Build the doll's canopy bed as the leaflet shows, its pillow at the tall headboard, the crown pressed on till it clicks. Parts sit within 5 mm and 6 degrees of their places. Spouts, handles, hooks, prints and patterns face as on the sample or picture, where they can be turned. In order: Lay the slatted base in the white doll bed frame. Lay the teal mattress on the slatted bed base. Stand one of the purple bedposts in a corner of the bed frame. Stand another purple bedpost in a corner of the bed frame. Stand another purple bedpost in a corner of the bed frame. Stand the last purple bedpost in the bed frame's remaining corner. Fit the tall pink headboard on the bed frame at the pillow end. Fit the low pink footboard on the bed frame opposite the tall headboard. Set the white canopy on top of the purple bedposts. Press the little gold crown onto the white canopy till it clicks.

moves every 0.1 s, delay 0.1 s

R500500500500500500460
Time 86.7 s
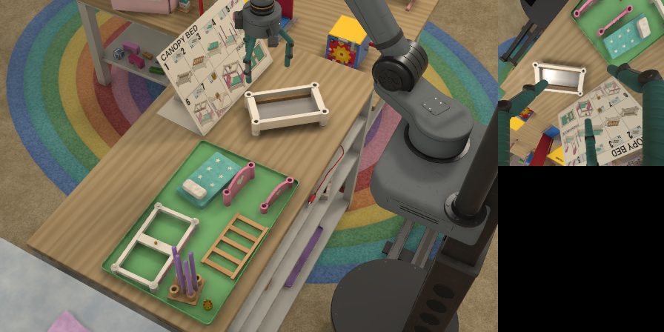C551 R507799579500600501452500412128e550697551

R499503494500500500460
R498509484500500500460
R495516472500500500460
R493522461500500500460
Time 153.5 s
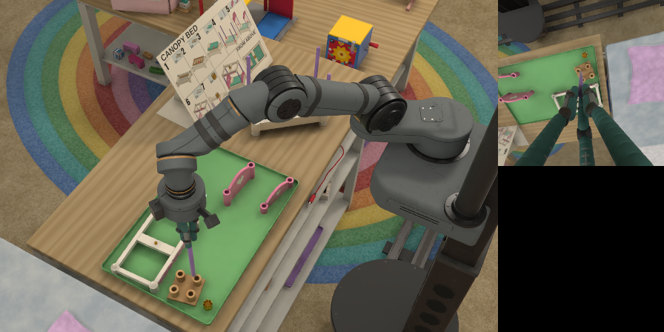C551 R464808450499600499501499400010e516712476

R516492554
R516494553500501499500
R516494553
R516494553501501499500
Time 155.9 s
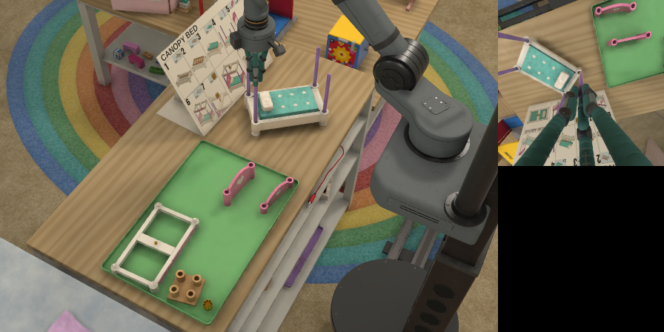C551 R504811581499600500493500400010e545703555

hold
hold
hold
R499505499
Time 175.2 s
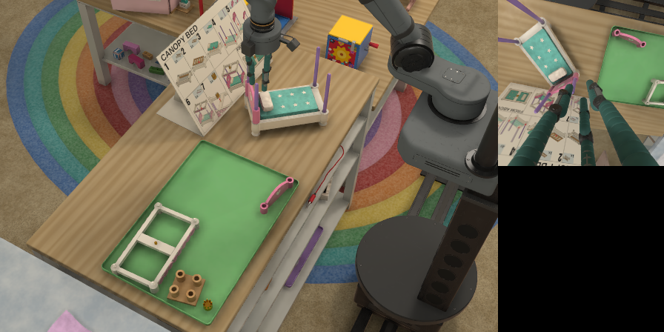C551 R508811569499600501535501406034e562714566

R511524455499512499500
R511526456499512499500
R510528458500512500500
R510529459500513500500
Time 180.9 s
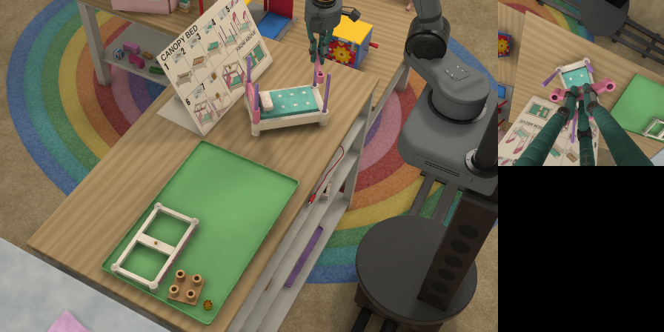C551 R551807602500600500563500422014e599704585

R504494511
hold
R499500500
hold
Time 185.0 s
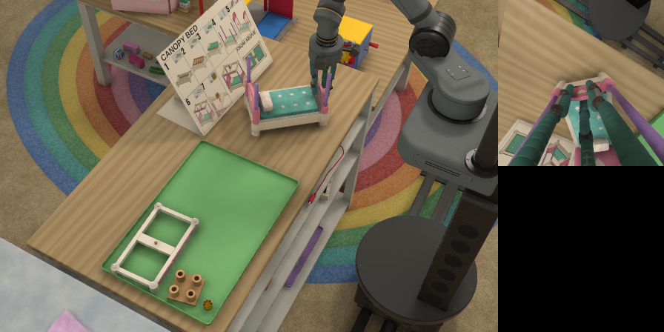C551 R555848607501600500566500425031e576720597

R495463498500503500500
R489455495500506500527
R477457491500509500500
R465462487500512500500
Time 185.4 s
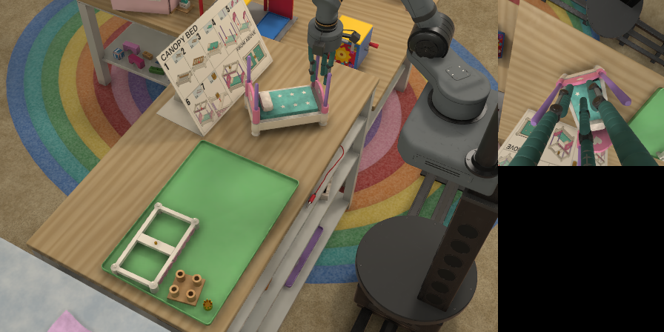C551 R551830605500600501560500420039e584711590

R457468484500513500500
R454473482500513500500
R453477481500513499500
R452479481500513500500
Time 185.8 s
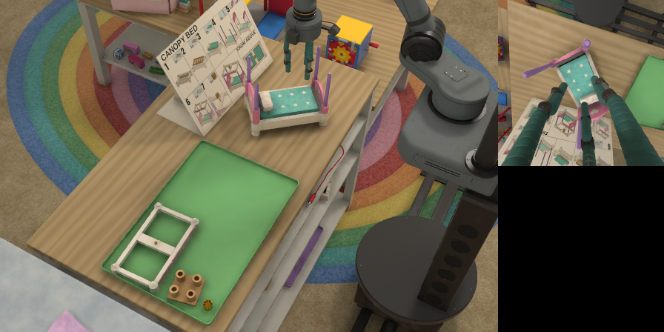C551 R532817598501600500543500410058e577711583

R451481480500513500500
R451482478500514500500
R452485475500513501500
R453487472500513501500
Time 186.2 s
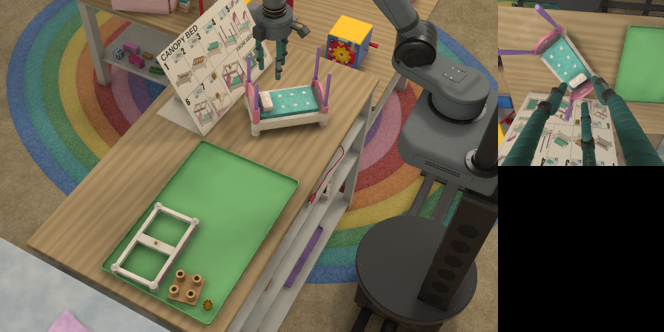C551 R511809589501600500525500403058e564715577

R455490469500513501500
R456494466501513501500
R459499462501513501500
R464503458500513501500
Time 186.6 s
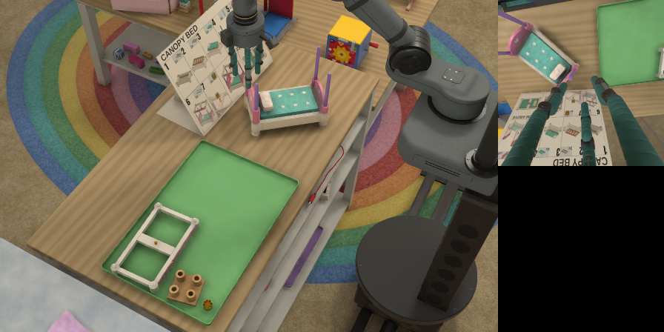C551 R493806574501600500505500400058e549724567

R469510456500513501500
R473517456500513501500
R476528460500513501500
R480537466500513501500
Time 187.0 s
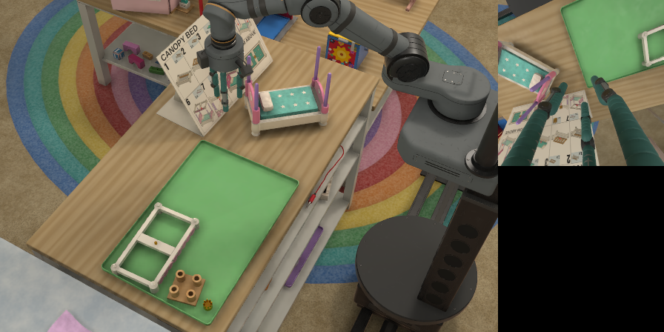C551 R480814556501600500485500401058e538734555

R485544475500513501500e485528487
R489549482500513501500
R493552489500513501500
R495552493500512501500
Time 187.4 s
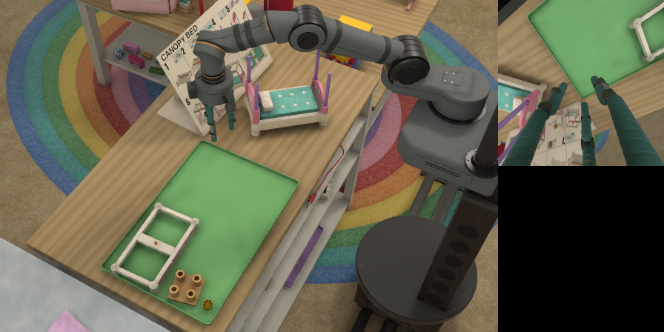C551 R475834547501600500466501406058e532747550

R498542497500509501500
R499529500500506501500
R500514501
R500504501499501501500
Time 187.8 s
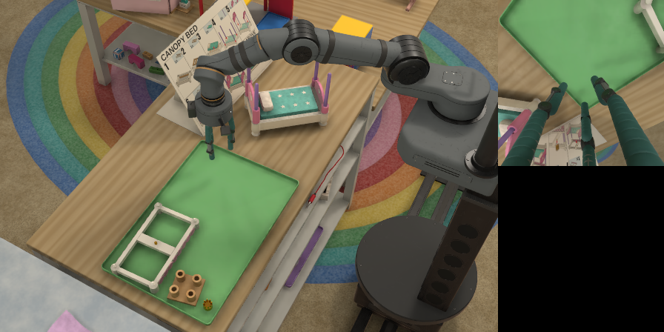C551 R475848546501600500456501410058e529754549

hold
hold
B500501500
B500506500
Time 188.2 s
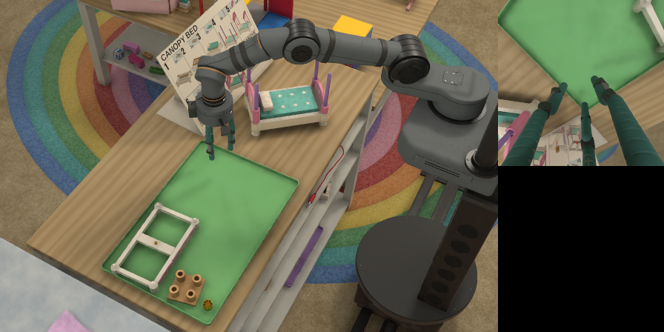C551 R475847546500600499456500410058e530753550

B500516500
B500527500
R499501497501500500500 B500538500
B500548500
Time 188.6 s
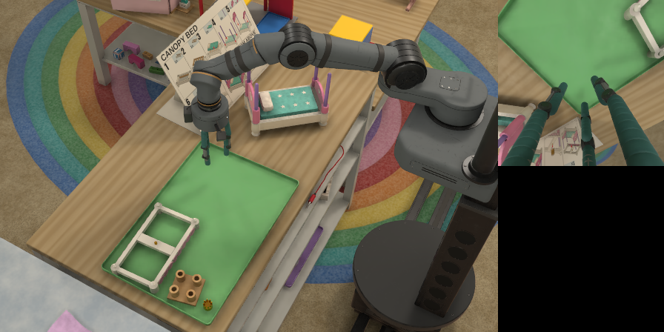C551 R470847537500600499456499410058e525753541

B500556499
B500561499
R500501500 B500565499
B499566500
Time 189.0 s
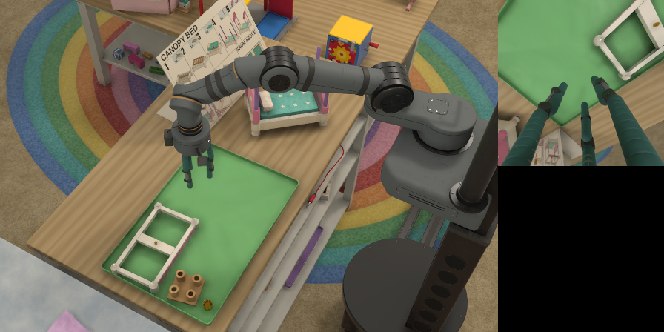C551 R457848515500600500456500410058e512753518

B499565500
B500563500
B500560499
B500553499
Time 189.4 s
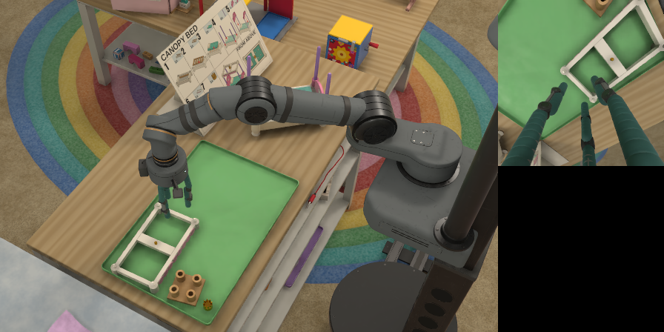C551 R442848488500600500456500410058e498753494

B500545500
B499536500
B499525500
B500513500
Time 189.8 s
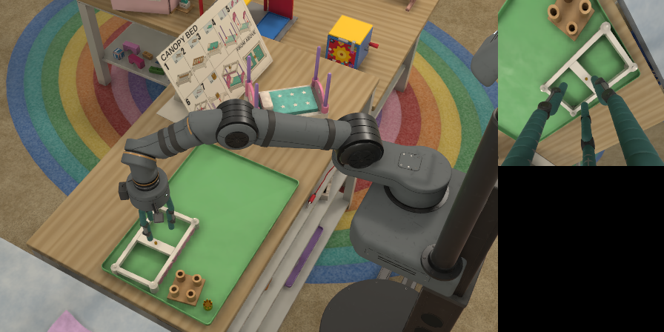C551 R435848476500600500456500410058e491753480

hold
hold
hold
hold
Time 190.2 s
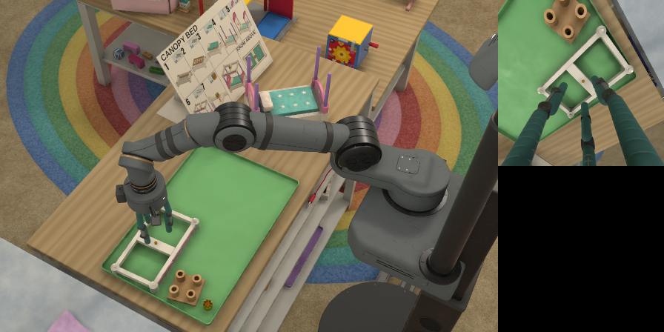C551 R435848476500600500456500410058e490753479

hold
hold
hold
R500507501
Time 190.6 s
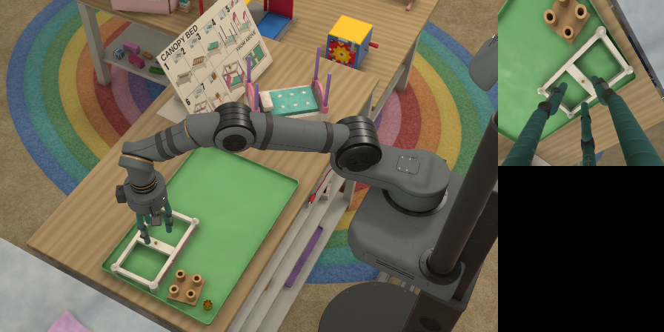C551 R435848476500600500456500410058e490753479

R499516501
R499525502
R499529503
R499527502
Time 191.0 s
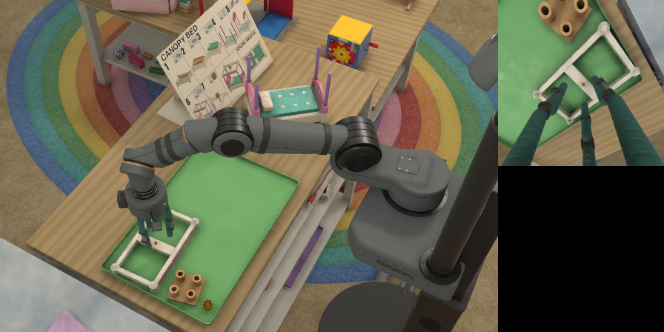C551 R435857477500600500456500410058e488759479

R499522501
R499517500
R499514500
R500508500
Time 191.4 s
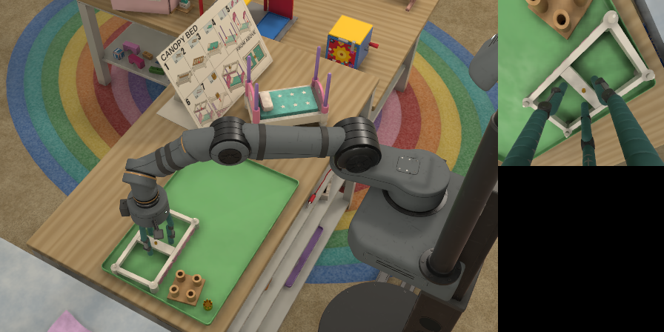C551 R435865477500600500456500410058e487766479

R500503500
hold
R500500500499500500470
hold
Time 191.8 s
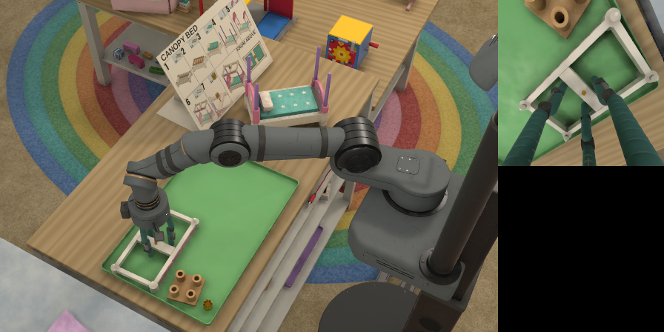C551 R435866477500600499456499410058e487766479

R500500501500500500500
hold
hold
hold
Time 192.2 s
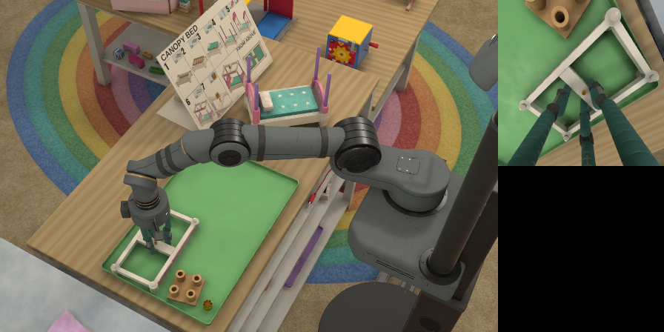C551 R435866477500600499456499410039e487766480

hold
hold
hold
hold
R500489500
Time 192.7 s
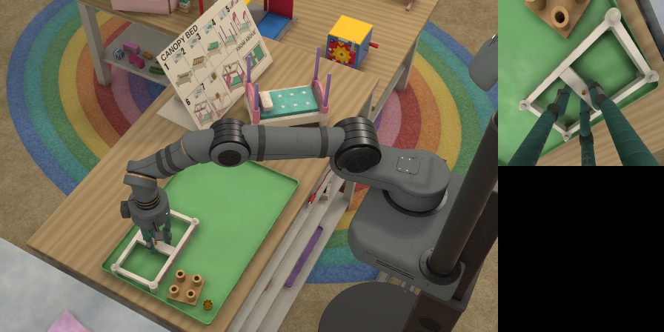C551 R435866477500600499456499410038e487766479

R501477501
R507464508500503500500
R515458515500506500500
R523460525500508499500
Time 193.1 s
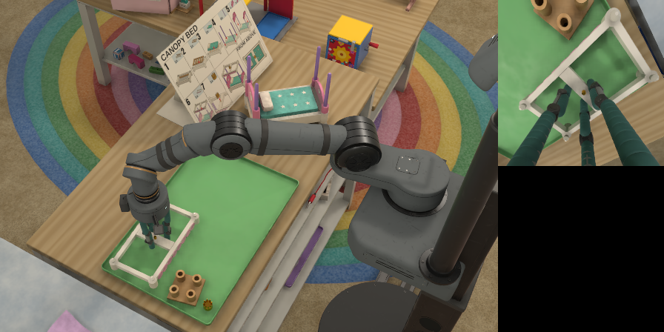C551 R436855479499600500453499412038e491752483

R528467531500508499500
R532473535500508499500
R534476536500509499500
R535479537500509499500
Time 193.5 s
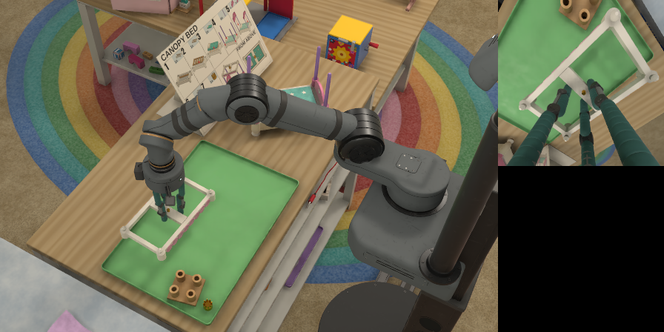C551 R449841492499600500443499418038e502735493

R534481538500509498500
R534481538500509498500
R535481538500508499500
R535481538500508499500
